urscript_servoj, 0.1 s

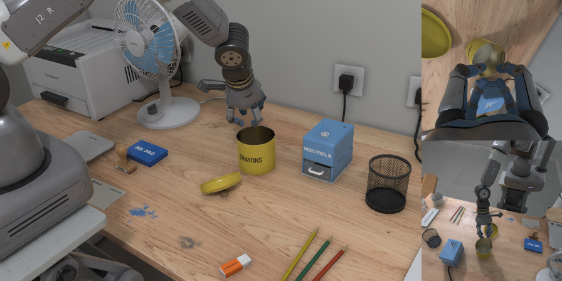R joints 21 56 85 -136 -27 142, 526 -118 158, 40 18 -90, 87 -38 31, 28, tips 0 -22 124, 20 0 123, 0 20 123, -20 0 123. Torso joints 288. Camera -177 -645 628, 63 59 -51, 63 -77 -11
servoj([0.3666, 0.9787, 1.4840, -2.3767, -0.4630, 2.4763])
rq_move(198)
set_thumb([0.000, -0.022, 0.124])
set_index([0.020, 0.000, 0.123])
set_middle([0.000, 0.020, 0.123])
set_ring([-0.020, 0.000, 0.123])
set_torso([0.288])

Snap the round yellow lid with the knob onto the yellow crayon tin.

servoj([0.4186, 0.9509, 1.5543, -2.3361, -0.5167, 2.2442])
rq_move(165)
set_thumb([0.000, -0.028, 0.123])
set_index([0.029, 0.000, 0.123])
set_middle([0.000, 0.029, 0.123])
set_ring([-0.029, 0.000, 0.123])
